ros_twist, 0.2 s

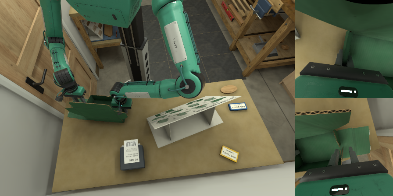R 453 -115 102, 19 6 -98, 22 -98 -1, 32. L 403 136 21, 17 4 -99, 23 -97 0, 9. Base. Camera 668 436 876, -42 -20 -89, -33 94 -6

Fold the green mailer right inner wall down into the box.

right_twist: {linear: {x: 0.116, y: 0.164, z: 0.003}, angular: {x: -0.01, y: 0.71, z: 0.57}}
right_gripper: {position: 0.032}
left_twist: {linear: {x: -0.046, y: 0.180, z: -0.002}, angular: {x: -0.01, y: 0.00, z: 0.43}}
left_gripper: {position: 0.000}
cmd_vel: {linear: {x: 0.000, y: 0.000}, angular: {z: 0.00}}
